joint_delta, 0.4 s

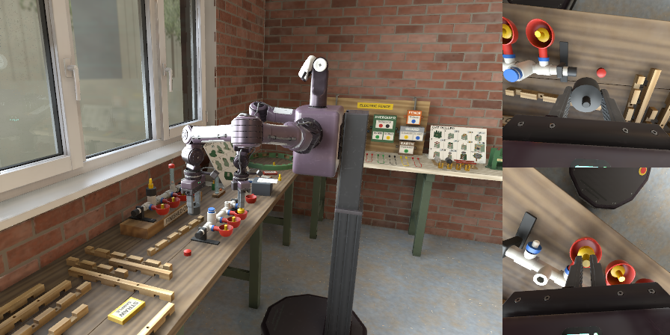R joints 98 -2 -112 97 -67 5 150, 367 70 96, 0 0 -100, -63 78 0, 11. L joints 116 65 -123 103 -79 8 124, 457 364 177, 0 0 -100, 2 100 0, 45. Torso joints 740. Base. Camera -128 1502 692, 29 -92 -27, -95 -30 2

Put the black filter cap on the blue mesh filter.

R483490470486529485495489 L501500501500499501500490 T499 B500500500
